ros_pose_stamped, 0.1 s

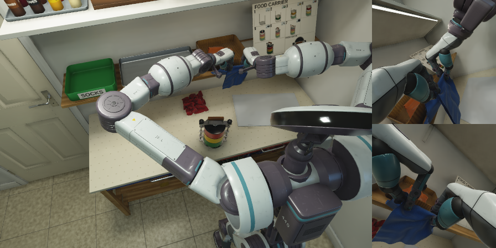R 690 -128 1267, 42 -9 -90, 88 -17 43, 0, tips 20 43 154, 31 61 154, 7 62 156. L 687 -36 1274, 24 -40 -89, -45 77 -46, 0, tips 15 -50 153, 33 -56 153, 5 -67 157. Base. Camera -142 396 2036, 57 -13 -81, -25 -97 -2
right_pose: {position: {x: 0.6900, y: -0.1277, z: 1.2668}, orientation: {x: 0.753, y: 0.619, z: 0.140, w: 0.173}}
right_gripper: {position: 0.0000}
right_thumb: {thumb_x: 0.0199, thumb_y: 0.0429, thumb_z: 0.1542}
right_index: {index_x: 0.0309, index_y: 0.0608, index_z: 0.1544}
right_middle: {middle_x: 0.0068, middle_y: 0.0625, middle_z: 0.1558}
left_pose: {position: {x: 0.6867, y: -0.0357, z: 1.2740}, orientation: {x: -0.255, y: 0.938, z: -0.228, w: 0.063}}
left_gripper: {position: 0.0000}
left_thumb: {thumb_x: 0.0146, thumb_y: -0.0501, thumb_z: 0.1530}
left_index: {index_x: 0.0330, index_y: -0.0559, index_z: 0.1527}
left_middle: {middle_x: 0.0052, middle_y: -0.0673, middle_z: 0.1570}
base: {forward: 0.0000, left: 0.0000, turn_left: 0.000}

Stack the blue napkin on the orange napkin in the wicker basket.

right_pose: {position: {x: 0.6905, y: -0.1284, z: 1.2677}, orientation: {x: 0.753, y: 0.620, z: 0.140, w: 0.173}}
right_thumb: {thumb_x: 0.0244, thumb_y: 0.0742, thumb_z: 0.1425}
right_index: {index_x: 0.0283, index_y: 0.0436, index_z: 0.1464}
right_middle: {middle_x: 0.0070, middle_y: 0.0516, middle_z: 0.1500}
left_pose: {position: {x: 0.6873, y: -0.0348, z: 1.2743}, orientation: {x: -0.255, y: 0.938, z: -0.227, w: 0.064}}
left_thumb: {thumb_x: 0.0241, thumb_y: -0.0781, thumb_z: 0.1420}
left_index: {index_x: 0.0286, index_y: -0.0444, index_z: 0.1475}
left_middle: {middle_x: 0.0066, middle_y: -0.0530, middle_z: 0.1499}
base: {forward: -0.0002, left: 0.0000, turn_left: 0.000}
